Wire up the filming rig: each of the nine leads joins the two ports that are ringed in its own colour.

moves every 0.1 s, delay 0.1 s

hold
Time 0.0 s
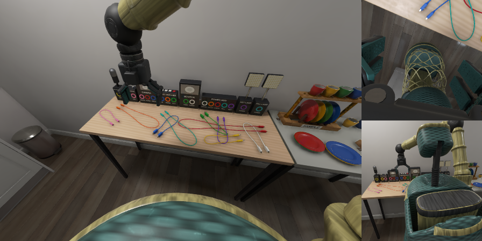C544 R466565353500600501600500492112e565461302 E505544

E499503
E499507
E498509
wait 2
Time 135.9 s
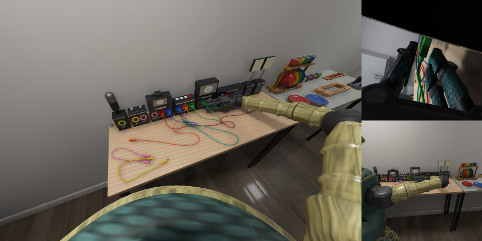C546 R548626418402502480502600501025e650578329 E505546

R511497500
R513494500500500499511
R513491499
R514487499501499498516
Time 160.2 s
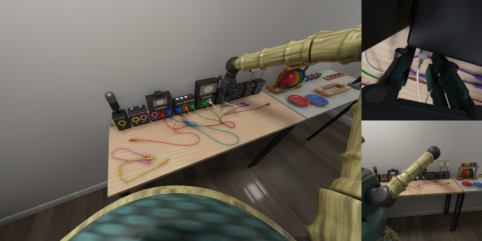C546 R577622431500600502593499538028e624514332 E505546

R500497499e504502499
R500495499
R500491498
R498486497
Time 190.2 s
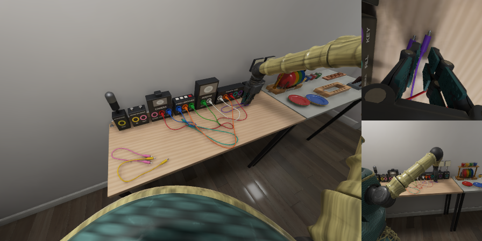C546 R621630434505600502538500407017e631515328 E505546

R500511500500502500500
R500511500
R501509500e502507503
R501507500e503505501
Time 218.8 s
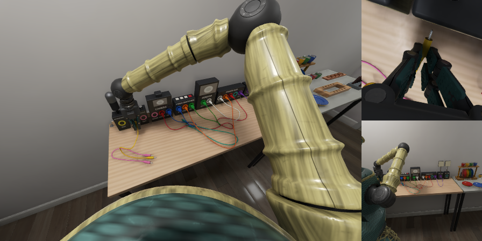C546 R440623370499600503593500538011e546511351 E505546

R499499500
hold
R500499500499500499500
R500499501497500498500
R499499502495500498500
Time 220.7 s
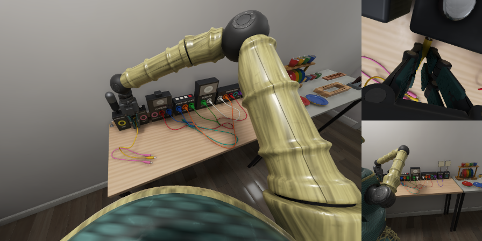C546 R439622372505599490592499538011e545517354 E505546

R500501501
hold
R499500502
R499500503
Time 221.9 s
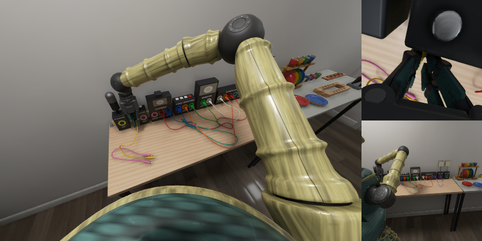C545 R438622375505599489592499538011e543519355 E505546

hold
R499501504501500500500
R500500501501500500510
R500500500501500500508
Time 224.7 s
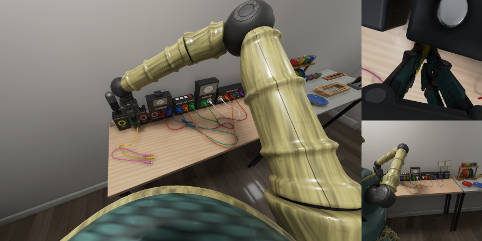C546 R438624375500600503593499538010e544513352 E505546

R498500505
R497500507
R497500508
R497500508
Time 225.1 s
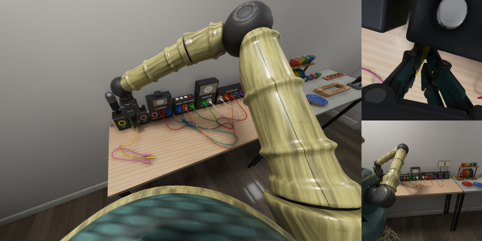C545 R438624375501600502593499538010e543513352 E505546

R497500507
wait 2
R498500505
hold
R499500503e503501501
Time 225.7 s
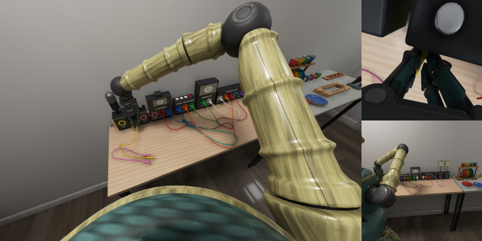C545 R438624376501600502593499538010e543514352 E505546

hold
R500500502
hold
hold
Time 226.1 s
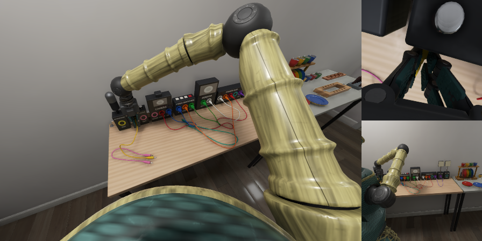C546 R438624376500600502593499538010e544514352 E505546

R499500502501501501515
hold
hold
hold
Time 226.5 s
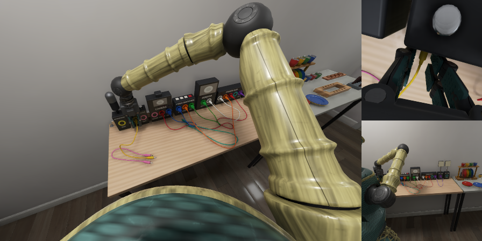C546 R438624376500600503593499537026e544514352 E505546

hold
R500499499
R501498499
R501495499
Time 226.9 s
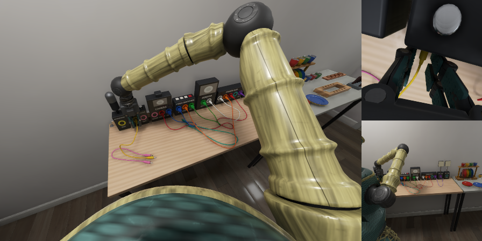C546 R438624376499600503593499537026e544514352 E505546

R501491498
R501486497500499500500
R501480497500498500510
R501473497500496500500e508491496
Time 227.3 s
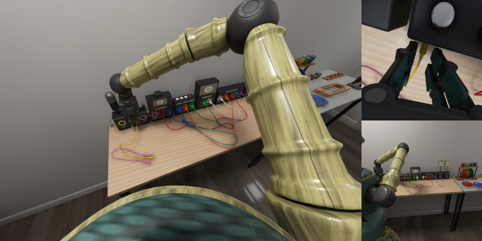C546 R438619375499600503593499538026e545511351 E505546

R502469497500493500517e511492496
R503468497500489500500e512491496
R505469495500483500510e514493497
R507473492500478500500e517497499
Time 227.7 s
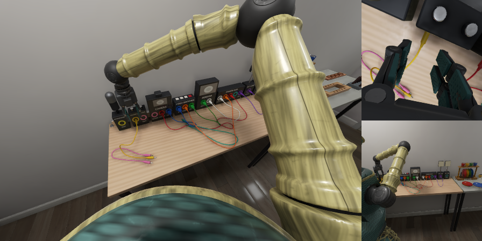C546 R439605374499600503587499550049e550507349 E505546

R509480489500473500500e519502501
R512486486500469500500e521505503
R514492482500467500500e523508505
R516496478500465500500e524510505
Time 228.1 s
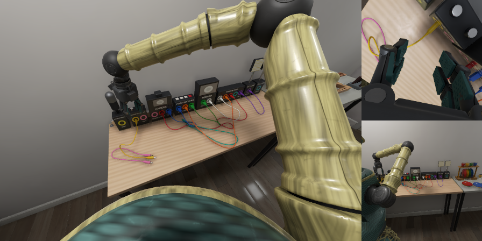C546 R444597368498600503557499582056e559507349 E505546

R517498475499464500500e524511505
R517500474499464500500e524512505
R516500473500464501500e522513504
R516500473500464501500e521514504
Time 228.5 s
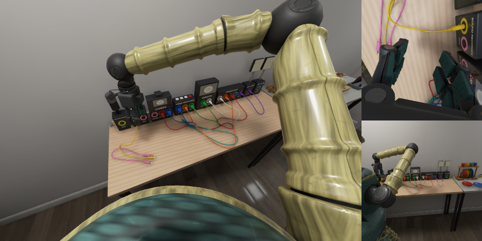C546 R451597357496600501506499600056e569511351 E505546

R516500473499464500500e518514505
R515500473499464500500e515514505
R513501473499463500500e514515505
R512500474499463500500e511516505
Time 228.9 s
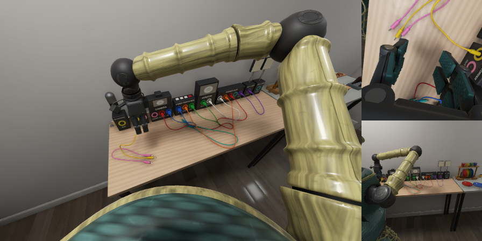C546 R458597345496600498452499588056e578517353 E505546

R510500477499464500500e508516505
R508500481500464500500e505515505
R504500485499464500500e501516507
R502500489499463500500e498517507
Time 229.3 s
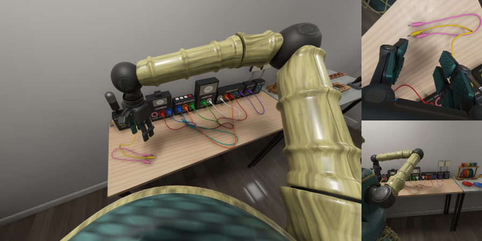C546 R462596336497600496413500549056e582523355 E505546

R499501493499464500500e495516507
R497501496500464500500e493518508
R496500498500464500500e491515507
R496500499500464500500e492516507
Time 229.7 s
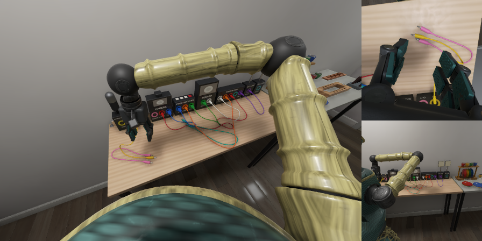C546 R462597333500600494400500495056e580531358 E505546

R495501498499463500500e490516507
R495504497500463500500e489515506
R495509497500463500500e489516506
R496514497500464500500e489518506
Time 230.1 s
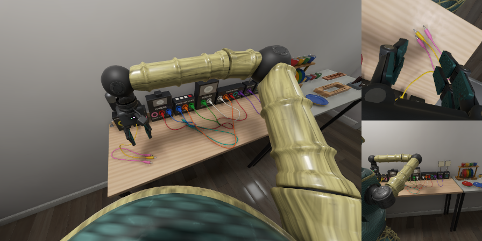C546 R460598332503600495418500443056e576538361 E505546

R497522497500464500500e490523507
R497530496500465500500e490526507
R498535496500467500500e491527506
R498538496500469500500e491527505
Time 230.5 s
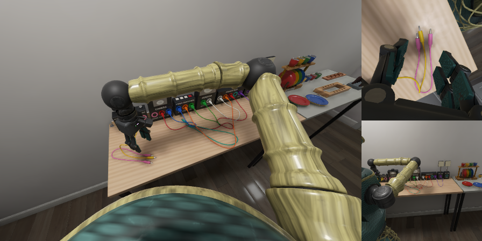C546 R458609331506600497459500409056e571548364 E505546

R499537496500473500500e493525504
R499533497501478500500e494520503
R499525498501484500500e496515502
R500518498500490500500e498510501
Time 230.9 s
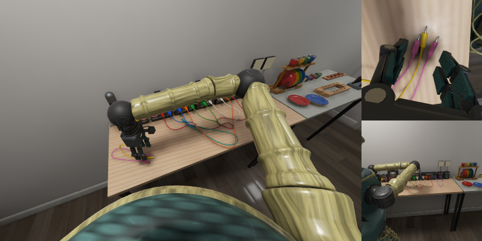C546 R458624329507600500496500400056e568558366 E505546

R500511499500494500500e500507501
R500505499500497500500
R500502499500499500500
hold
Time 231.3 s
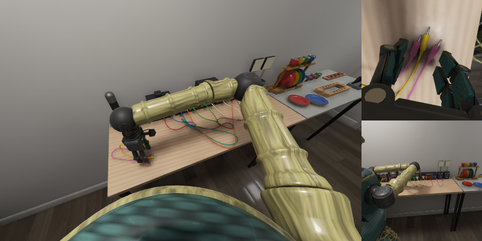C546 R458628329507600500505500400056e567562366 E505546

hold
R502500500500500500461
R505499500
R509499500
R514499501
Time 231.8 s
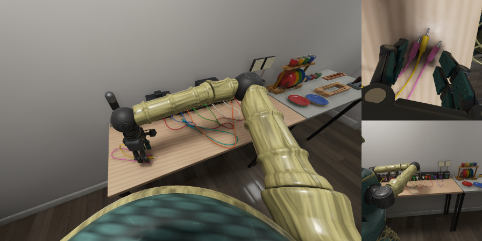C546 R459628329507600501505500400056e569561366 E505546

R518499501e519502498
R521498500e521501497
R521498500500501500500e523501497
R518499500
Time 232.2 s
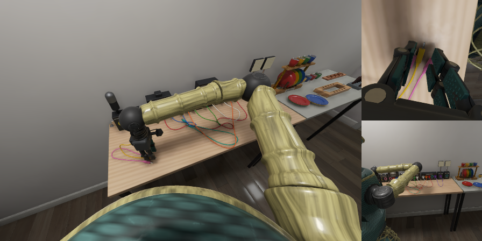C546 R466628329507600501505500400017e577561365 E505546

R514502500
R510505500
R505508500
R502511500
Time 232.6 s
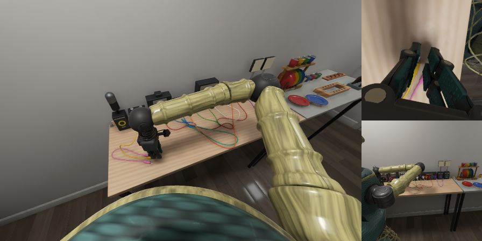C546 R473629329507600501504500400017e584562364 E505546

R501512500e500509500
R501512500e500510500
R499510500e499508501
R496506500
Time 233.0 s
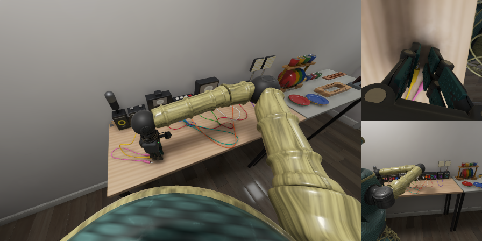C546 R474633329507600500504500400017e584564364 E505546

R492503500
R489501500
R485500499e484502503
R482500498e481502503
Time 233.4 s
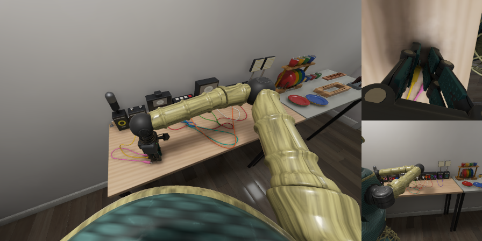C546 R471636329507600500504500400017e581566365 E505546

R480500499e479502503
R481499500e482502503
R484500499
R487502499
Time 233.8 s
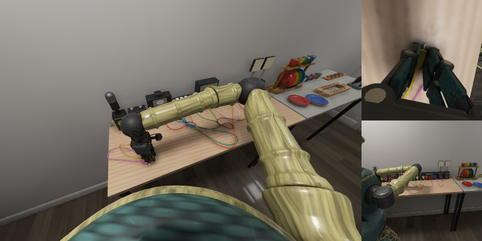C546 R463636329507600500504500400017e572567366 E505546

R491502499
R495502500
R498501500
hold
